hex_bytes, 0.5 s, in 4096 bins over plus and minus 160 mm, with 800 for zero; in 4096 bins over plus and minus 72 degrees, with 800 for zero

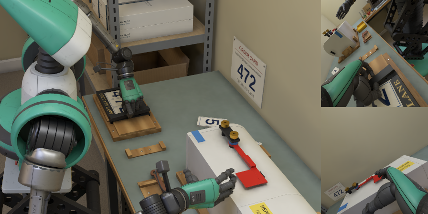R 121 906 1067, 19 28 94, 98 -10 -17, 96, tips 15 -12 123, 21 106 124, 4 106 125, -13 107 122, -28 104 102. L -129 1116 1651, -2 100 1, -35 -1 94, 9, tips 19 -30 107, 18 -63 108, 6 -45 62, -10 -43 56, -22 -42 51. Base. Camera 1157, 0 55 84, 100 1 0

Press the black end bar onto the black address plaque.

8008008008008008000008008008008008008008008008008008008008008008008017F483E800800800FFF800800800800800800800800800800800800800800800800800800
